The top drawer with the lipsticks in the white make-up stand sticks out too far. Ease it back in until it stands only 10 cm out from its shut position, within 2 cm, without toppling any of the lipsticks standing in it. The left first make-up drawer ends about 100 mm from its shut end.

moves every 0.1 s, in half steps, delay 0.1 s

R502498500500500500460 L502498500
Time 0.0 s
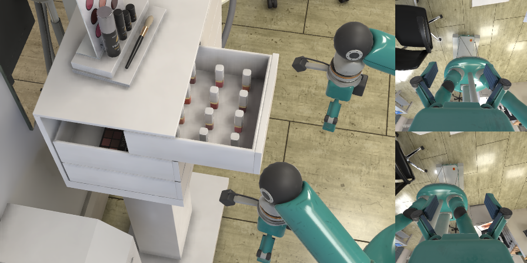C559 R564795439499600500536500593096e625775431 L526801369500600500536500593096e569778323

R497504504501498504460
R492516509502498511460
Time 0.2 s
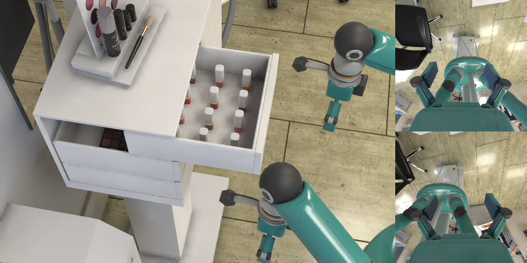C559 R564796439499600500535500594095e625775431 L526801369500600500536500593096e569778323

R485530516505496517460
R480540523508494526460
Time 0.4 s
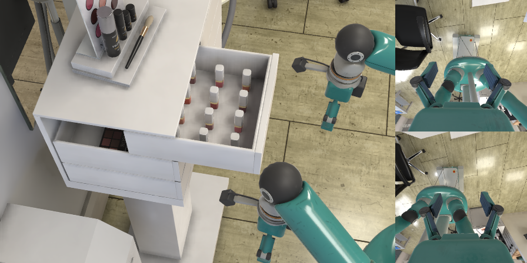C559 R563798441494600501535501594074e627775432 L526801369500600500536500593096e569778323

R475546526509494530460
R471550530509494534460
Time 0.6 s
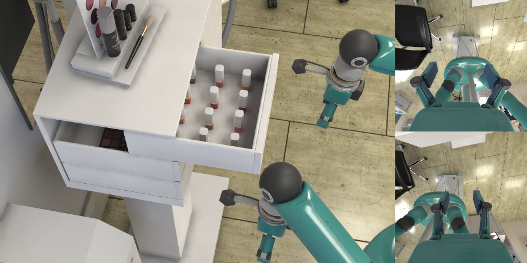C559 R560803443484599504532501595045e633775433 L526801369500600500536500593096e569778323

R465552531511492534462
R461550530511492534500
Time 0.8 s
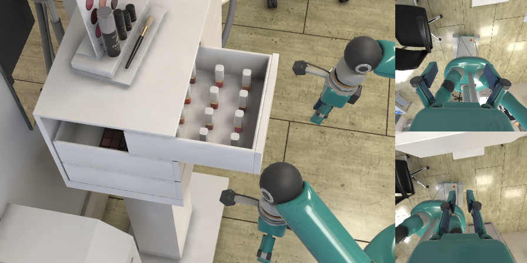C559 R557809446473596507530502595016e639775433 L526801369500600500536500593096e569778323

R457544527511492534500
R455534525509492532500
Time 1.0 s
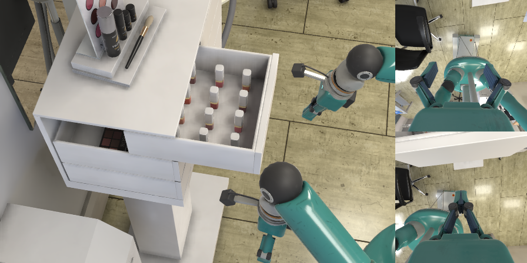C559 R552815450461592510527501596000e644775433 L526801369500600500536500593096e569778323

R460522520508494528500
R463512514507496521500
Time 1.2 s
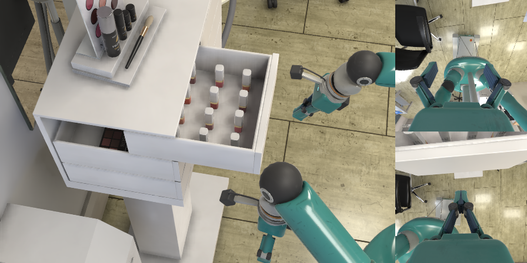C559 R548818452451586511524501597000e646775433 L526801369500600500536500593096e569778323

R470504509505496517500
R479500507504498513500
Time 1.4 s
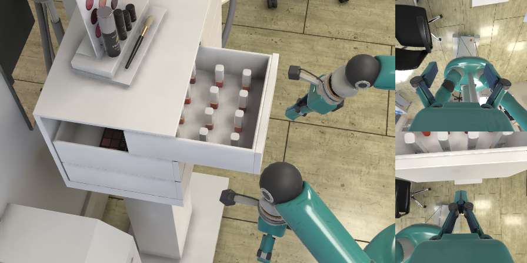C559 R544819454445583513522500597000e647775433 L526801369500600500536500593096e569778323

R487498504
hold
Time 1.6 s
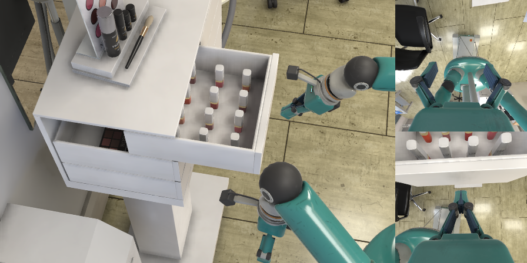C559 R542820454442580513522500598000e647775433 L526801369500600500536500593096e569778323

hold
hold
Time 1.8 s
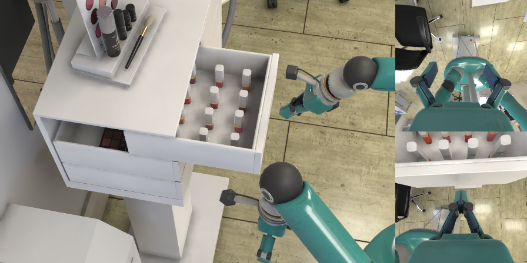C559 R541820454441580513522500598000e646775434 L526801369500600500536500593096e569778323

hold
hold
